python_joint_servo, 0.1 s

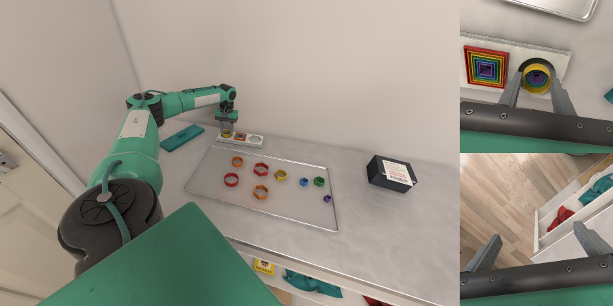R joints 146 80 -125 117 -73 104 -144, 430 -444 266, 0 0 -100, 0 100 0, 110. L joints 86 67 -93 66 91 -84 32, 609 642 44, -1 0 -100, -55 84 1, 43. Torso joints 553. Base. Head 48 41. Camera 111 63 552, 51 56 -66, 74 -67 0
right.servo_j([2.547, 1.393, -2.178, 2.041, -1.268, 1.819, -2.507])
right.gripper.move(0.110)
left.servo_j([1.493, 1.175, -1.618, 1.147, 1.592, -1.459, 0.550])
left.gripper.move(0.043)
torso.move(0.553)
base.move(0.000, 0.000, 0.000)
head.move(0.836, 0.712)

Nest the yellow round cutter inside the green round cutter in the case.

left.servo_j([1.484, 1.174, -1.618, 1.145, 1.593, -1.450, 0.549])
left.gripper.move(0.039)
head.move(0.835, 0.712)
